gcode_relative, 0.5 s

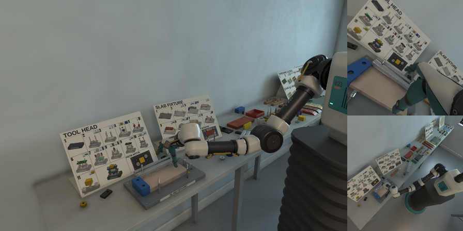R 618 -277 132, 9 -20 -98, 52 -83 22, 96, tips 15 -11 124, 24 104 125, 6 105 126, -10 40 66, -22 40 59. Base. Camera 685 610 664, -11 -93 -35, -99 13 -4

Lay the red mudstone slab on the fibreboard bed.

G91 G1 X-78.4 Y-65.4 Z30.3 A2.0 B0.5 C9.0 S96.0
M100 (little) 0.8 -1.0 0.8
